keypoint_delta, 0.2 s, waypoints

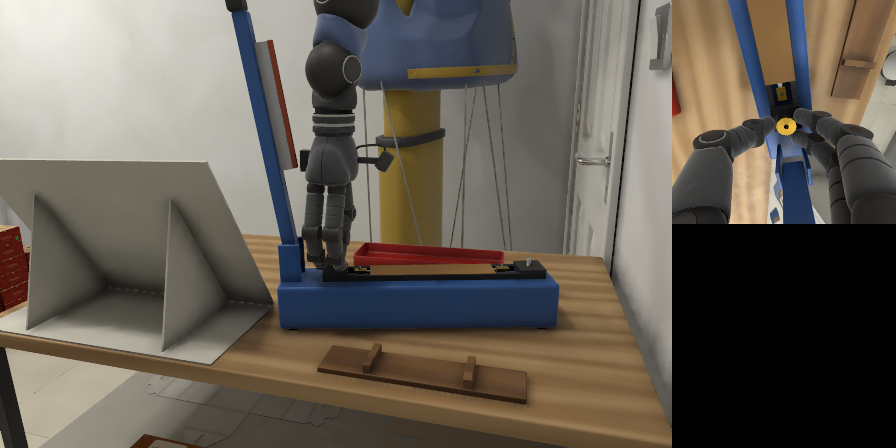R -13 250 739, -4 100 0, -29 -1 -96, 21, tips 0 -23 176, 15 22 177, -15 20 178. Base. Camera 356, -1 27 96, 100 4 0

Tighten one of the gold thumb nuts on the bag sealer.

R500499500501501505499500496t500499500i500501500m500503500 B500500500
